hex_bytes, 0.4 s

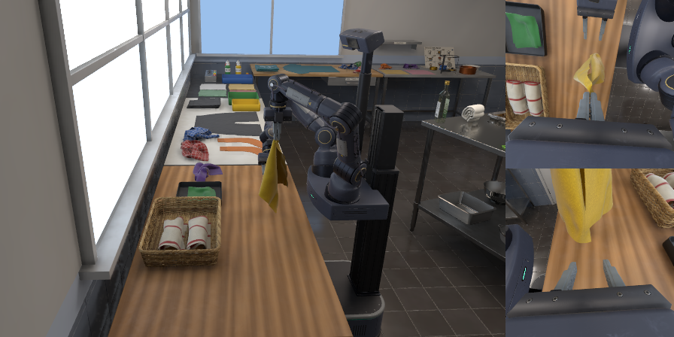R 103 803 1794, 6 67 -74, -100 0 -8, 50. L 112 552 1648, 1 100 0, 100 -1 7, 2. Base. Camera 905, 1 39 92, 100 -2 0

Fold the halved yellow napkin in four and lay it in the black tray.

8008008008008008008C8800800800800800800FB4800800800
